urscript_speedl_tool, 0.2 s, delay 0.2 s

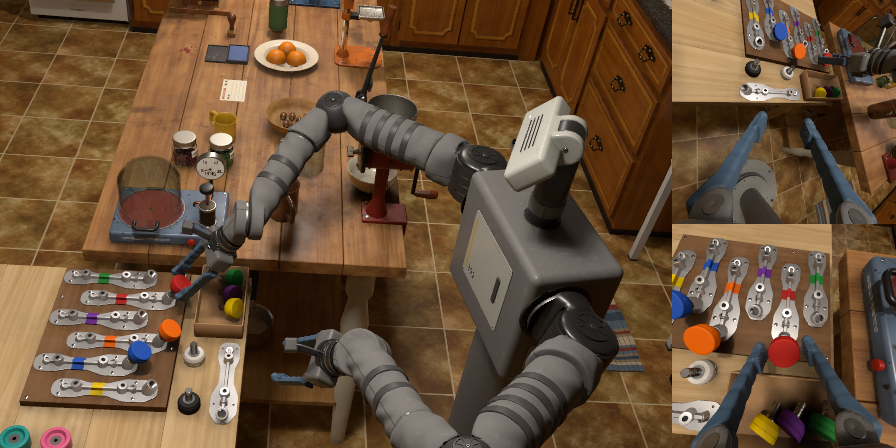R -243 1320 1305, -60 80 -2, -24 -15 96, 56. L 10 1224 1010, -52 70 48, 27 -40 87, 53. Camera 1346, 6 65 76, 100 -9 0

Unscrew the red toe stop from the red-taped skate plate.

speedl(in_tool([0.003, 0.003, -0.001, -0.05, 0.00, 2.17]), a=5) # right
rq_move(140) # right
speedl(in_tool([0.000, 0.000, 0.000, 0.00, 0.00, 0.00]), a=5) # left
rq_move(145) # left
